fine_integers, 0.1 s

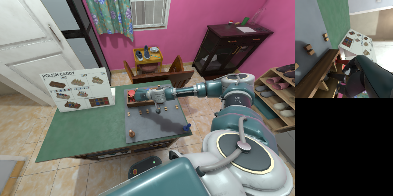R 538 -143 112, 68 -13 -72, 20 98 1, 21, tips 15 22 124, 15 72 126, 6 44 72, -10 41 63, -22 40 57. Base. Head -22 55. Camera 120 -32 701, 53 -21 -82, -38 -93 0
53850,-14291,11211,2424,23600,-782,2114,1457,2185,12428,1498,7172,12585,637,4425,7169,-998,4109,6328,-2201,3968,5669,0,0,0,-3851,9597

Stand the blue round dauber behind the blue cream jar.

53730,-14301,11698,2423,23598,-782,2128,1469,2193,12430,1470,7153,12583,617,4425,7312,-998,4109,6522,-2164,3975,5826,-1,1,0,-3829,9603
